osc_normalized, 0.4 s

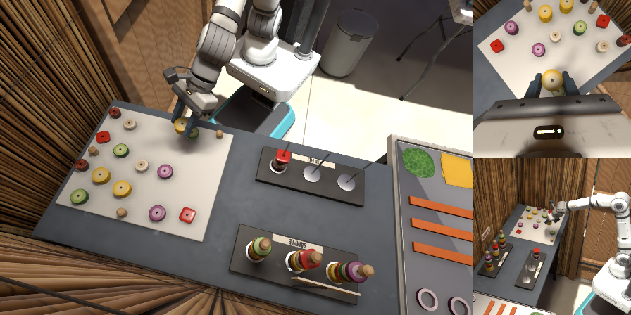R 627 105 112, 52 -11 -84, -20 -98 1, 41. Camera 857 415 665, -39 -22 -89, -60 80 6

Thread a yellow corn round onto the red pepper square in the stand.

[-0.215, 0.534, 0.192, 0.009, 0.002, 0.316, 0.30]
